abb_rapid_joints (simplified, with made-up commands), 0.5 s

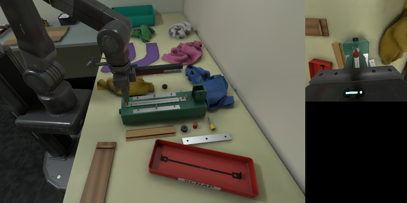R joints 5 19 100 0 62 -16, 439 -97 113, 0 0 -100, -20 98 0, 15. Torso joints 329. Base. Camera 597 -527 529, -10 70 -71, 99 10 -4
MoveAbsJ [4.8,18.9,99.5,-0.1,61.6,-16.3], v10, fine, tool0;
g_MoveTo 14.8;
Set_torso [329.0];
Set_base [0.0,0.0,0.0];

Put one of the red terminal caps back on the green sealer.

MoveAbsJ [4.8,20.7,101.1,-0.1,58.2,-16.3], v50, fine, tool0;
g_MoveTo 0.1;
